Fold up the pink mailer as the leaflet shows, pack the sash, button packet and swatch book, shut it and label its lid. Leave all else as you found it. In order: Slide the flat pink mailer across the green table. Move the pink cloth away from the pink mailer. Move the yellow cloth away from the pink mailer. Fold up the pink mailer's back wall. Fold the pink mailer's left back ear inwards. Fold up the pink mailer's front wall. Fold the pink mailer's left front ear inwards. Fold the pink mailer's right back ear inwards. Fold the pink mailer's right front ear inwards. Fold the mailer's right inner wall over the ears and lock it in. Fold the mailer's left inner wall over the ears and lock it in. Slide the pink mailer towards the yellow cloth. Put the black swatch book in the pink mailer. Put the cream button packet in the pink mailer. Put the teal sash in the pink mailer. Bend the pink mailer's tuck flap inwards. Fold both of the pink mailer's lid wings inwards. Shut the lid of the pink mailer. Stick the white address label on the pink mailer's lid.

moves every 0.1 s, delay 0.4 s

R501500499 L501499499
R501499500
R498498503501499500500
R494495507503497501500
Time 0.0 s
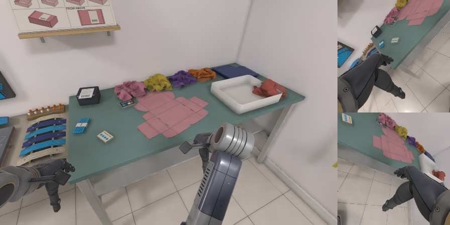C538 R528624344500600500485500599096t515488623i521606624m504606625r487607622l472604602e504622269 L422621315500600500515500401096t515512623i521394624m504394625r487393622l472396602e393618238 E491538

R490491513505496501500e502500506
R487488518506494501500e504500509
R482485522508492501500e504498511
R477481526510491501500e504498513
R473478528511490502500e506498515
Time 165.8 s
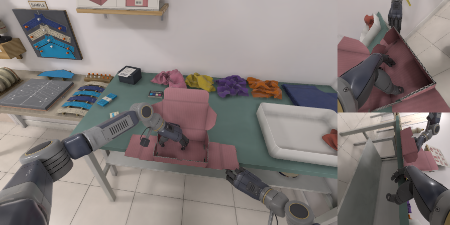C542 R570666335509570571411475537044t515517625i524576626m506576625r490540566l479539560e604616218 L504652364504599515401502512075t516500624i523411626m506409626r491459566l478461560e420598311 E508542

R481460511489485511500e524475541 Lt501501501
R476463513482489507500m500501501
R471468517477493499500 Lt500499500i503497500
R467473521475495491500r501500500e517438569
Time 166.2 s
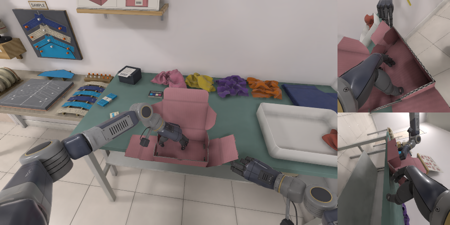C542 R569649337485570570409463518043t515517625i524576626m507576625r490540566l479539560e610612224 L504652365504599516401502511075t516500624i523410625m506409626r491459566l478461560e420598311 E508542

R464479524476495487500e502435577
R463487524478494487500e485445575 Lt499499500
R466496519484495490500 Lt499498500i503497500
R471503513489496494500
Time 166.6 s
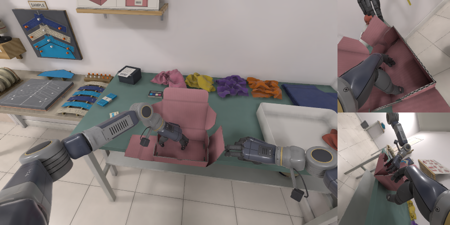C542 R559633341467583546410458512044t515517625i524576626m506576626r489540566l479539560e620596245 L504652365503599516401502511075t516500625i523410625m506409626r491459566l478461560e420598311 E508542

R478509507494498497500m499503500 Lt499498500
R484511503 Lt499498501i504498501
R488513502m499503500 Lt499497501
R490515502i500502500m501500500e494506506 Lt498497501
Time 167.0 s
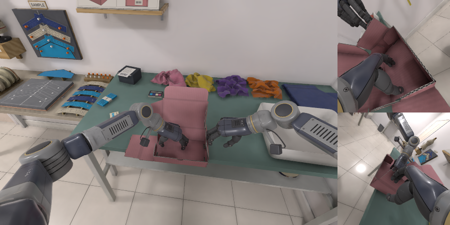C542 R545628349482597514403480515043t515517625i524576626m507574626r490540566l479539560e616573275 L504652364503599515401502511075t516499624i523409625m506409626r491459566l478461560e420598311 E508542

R491516502m501499500e494506506 Li504499500
R493517501i500503500e495508504
R496517501e497509501
R499516500i500506501e498509500 Lt498497500
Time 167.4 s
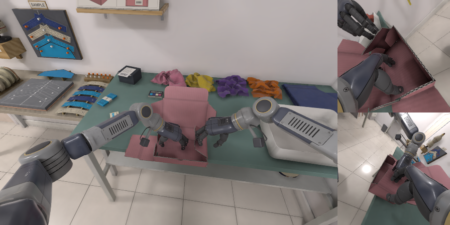C542 R537632351484598508402483514043t515517625i524574625m506577626r490540566l479539560e611574283 L504652365503599516401502511074t516498624i524409626m506409626r491459566l478461560e420598311 E508542

R500513500e498506501
Ri500509502e498503502
Ri500510503 Lt498496500i503500500
Ri501512503
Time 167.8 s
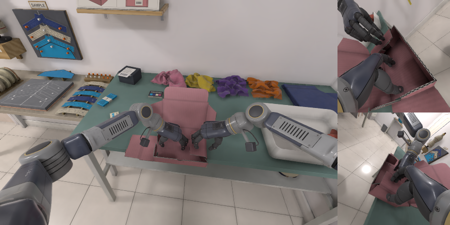C542 R534637352483598508403482514041t515517625i524571624m507576626r490540566l479539560e609577285 L503653365503599516401501510074t516498625i524409625m506409626r491459566l478461560e420598311 E508542

Ri501513503
R500508501i501513502 Lt498495500
R500503500i501511501
R500498500 Li504500501
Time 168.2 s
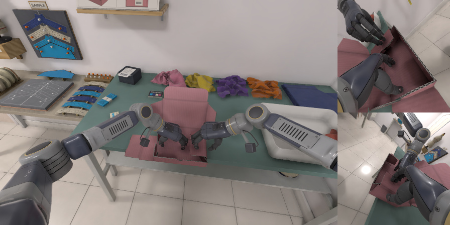C542 R534637352482598508403481514041t515517625i523571624m507576626r490540566l479539560e609578285 L503653365503599516401502510074t515498624i524409625m506409626r491459566l478461560e420598311 E508542

R502494500i500495499 Lt497495501i504501501
R502495500i499492499 Lt497495501
Ri499492499
Ri499495499 Li503502500
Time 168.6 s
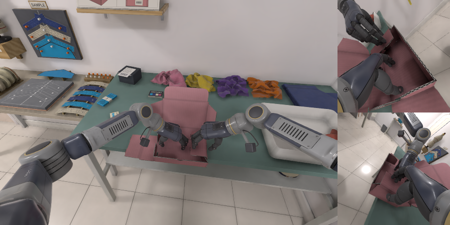C542 R534637352483598508403482514047t515517625i524584627m507575625r490540566l479539560e609577284 L504652365503599515401502510074t515498624i524408625m506409626r491459566l478461560e420598311 E508542

Ri500496500
Ri500497500 Lt496494500
hold
Li503502501
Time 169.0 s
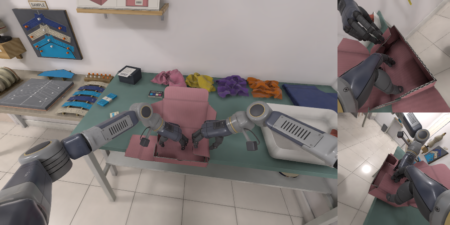C542 R534635352484598509403483514044t515517625i524578625m507576626r490540566l479539560e609576284 L504652365503599516401502510074t516498624i524408626m506409626r491459566l478461560e420598311 E508542

hold
L499510498i503503501
L499496498
L499480497
L500466499t502502500i500502500
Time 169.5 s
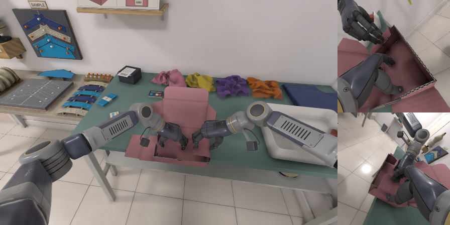C542 R535635352484598509402483514044t515517625i524576625m507576626r490540566l479539560e610576284 L504652365503599516401501510074t515498624i524408625m506409626r491459566l478461560e420598311 E508542

Rt499501500 L497463498500499500500t503509500i498494500m500495500e494483505
Ri500499500 L487466497497493497500t503511500i497492500m500494500e485487498
L480472498493487493500e480495491
Ri500500499 L483482499489481490500i499497499
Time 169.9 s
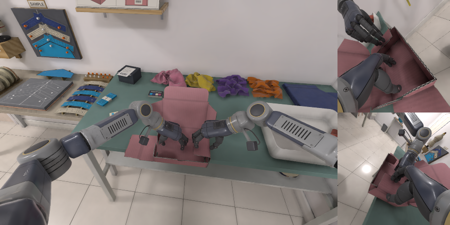C542 R535635351484598508402483514044t515517625i524575625m507576626r490540566l479539560e609576283 L503649363502599515401501511067t512492624i527411626m506409626r491459566l478461560e419596310 E508542

Ri500501500 L489490500486477488500
Ri500501500 L493494500486476487500
Rt501500500 L494495500486476487500
Ri500501500 L495496500486476487500e490513484
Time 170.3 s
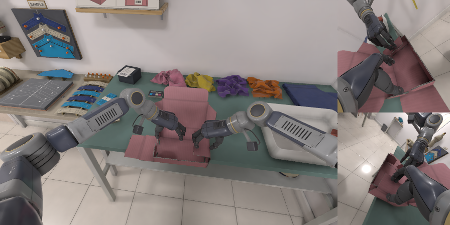C542 R535635351484598509403483514043t515517625i524575625m507576626r490540566l479539560e609576283 L498634363506599510400506501083t515502625i524404626m506404626r491459566l478461560e413592309 E508542

L495498500486476487500e490513483
L495498500486476487500e491514481
L495498500486477486500e493515480
L495498499486477486500
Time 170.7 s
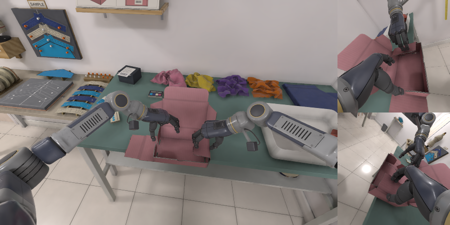C542 R535636351484598509402483514043t515517625i524575625m507576626r490540566l479539560e610576283 L495631362524597495409521463085t515504624i524403625m506403626r491459566l478461560e407598301 E508542

L495499499485478485500
L494500499485478484500
Ri501501501 L494501498485479483500
L494502498486482481500e503520475
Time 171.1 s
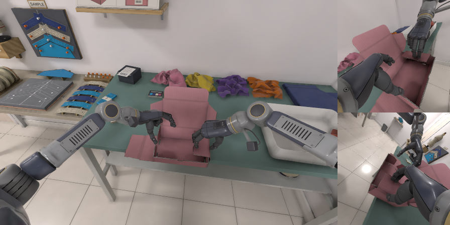C542 R535635351484598509402483514043t515517625i523576625m507576626r490540566l479539560e610576283 L494629363547587488435525429085t515504624i524403625m506403626r491459566l478461560e403604292 E508542

L493504499487486478500
Ri500501500 L492508499489492475500
L492513500492498472500
L493519500495502471500
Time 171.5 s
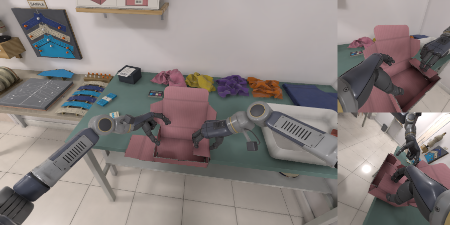C542 R535636351484598509402483514044t515517625i524576625m507576626r490540566l479539560e610576283 L492628362571570489468518407085t515504624i524403625m506403626r491459566l478461560e402612282 E508542

L495521500497502474500
L497515499498501485500
L499508499
L500505499
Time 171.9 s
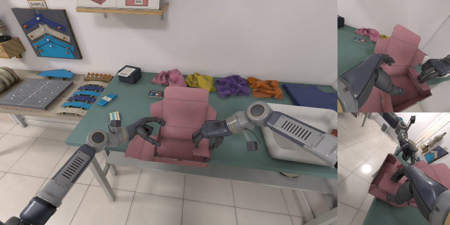C542 R535635351484598509402483514044t515517625i524577626m507576626r490540566l479539560e610576283 L490631363593536491486509401085t515504624i524403625m506403626r491459566l478461560e410625270 E508542

Ri500499500 L500505499t500494500i500507500m500505500
L500504499t500488500i500513500m500511500
L500503499501500500500m500511500
L501504499t498497500i500501500m499502500
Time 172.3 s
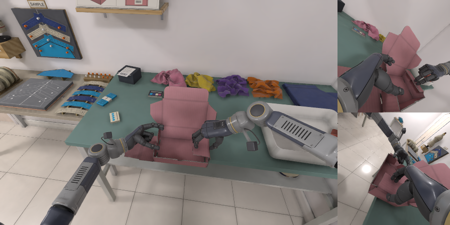C542 R535635351484598508402483514044t515517625i524577626m507576626r490540566l479539560e610576283 L489637363599512488487510401085t515504624i524403625m506403626r491459566l478461560e420631267 E508542

L501504499t498494500i500503500m499503499r499500497l501500498
L501504499t498494500i500503500m499503499
L500505499l501500497
L500505499500500500500t498496499i500503500m499504500r500500497l500500497
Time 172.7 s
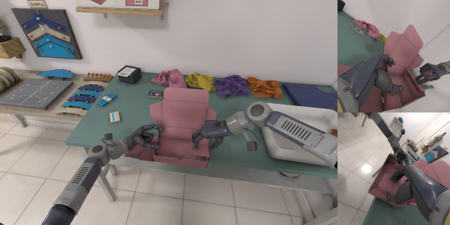C542 R535635351484598509402483514044t515517625i524577626m507576626r490540566l479539560e610576283 L489638363599512488487510401066t517494625i524414625m507412626r491459566l478461560e421631267 E508542

Ri499499500 L500506499i500501500
Ri499499499 L501506500500500501500t498501500r500499498l500499498
L501506500t497503500i500499500
Lr500500501l500500501
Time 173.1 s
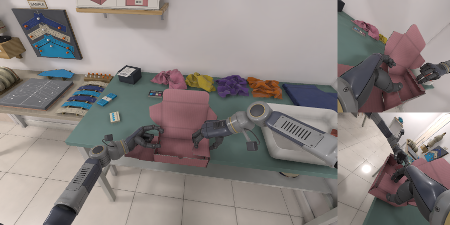C542 R535635351484598509402483514044t515517625i524576626m507576626r490540566l479539560e610576283 L489639363599512488487511401057t517488625i524417625m508415625r490460563l479461558e421631268 E508542

Lt496504500m498499500
Li500499500r500500502
Lr500500502l501500501
Ri501500501 Lt496498500i500505500m497504500l501500501
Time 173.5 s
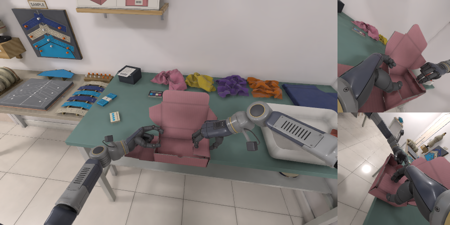C542 R535636352484598509402483514044t515517625i523576625m507576626r490540566l479539560e610576284 L489640363599512488487513402052t519485624i524418625m509417625r490459561l479460555e422632268 E508542

L501506498498500500500t496495500i500507500m497505500r500500499l501500499
L500506498496500500500m497505500r500500497l500499498
L500506498495500501500t497495499i500505500m497505500
L500506498495500502500i500502500m497505500r500500497l500499498
L500506498495500501500t498499500r500499498
Rt499500500 Lt498502500i500499500m497504500r500499499e495497502
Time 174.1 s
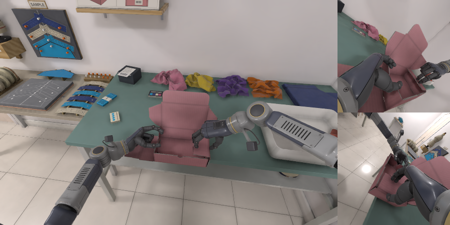C542 R535636352484598509402483514044t515517625i524576625m507576626r490540566l479539560e609576284 L489640363599512488487512402048t519483625i524421625m509419625r490459563l479461557e422632268 E508542

Ri500501500 L501507498496501501500m497503500r500499501l501500501
Lt499503500i500498500r500500502l501501502
Rt500501500 Lr500501503
L501506499498500501500m496503500l500501502
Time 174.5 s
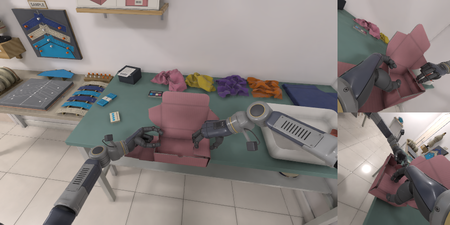C542 R535636352484598509402483514044t515517625i524575626m507576626r490540566l479539560e609576284 L488640363599512488487508401041t517479624i524425625m510420625r490459559l478459554e421632267 E508542

Ri500501500 Lt498503500r500500502
Rt500502500 Ll500500502
Rt500502499 Lr500500502
R498501500500499500500i500501500
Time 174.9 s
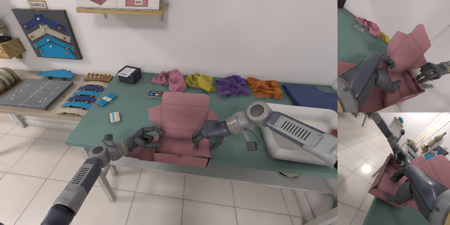C542 R535636352484598509402483514044t515516625i524576625m507576626r490540566l479539560e609576284 L489640363598512487486507401044t517480624i524423625m510420625r490459561l479460555e420631268 E508542

R496506502500498500500t500502499
R495510504500498500500
R497513503
R499514501500499500500t499504500e497507501 Lm496503500
R502512499e499505500
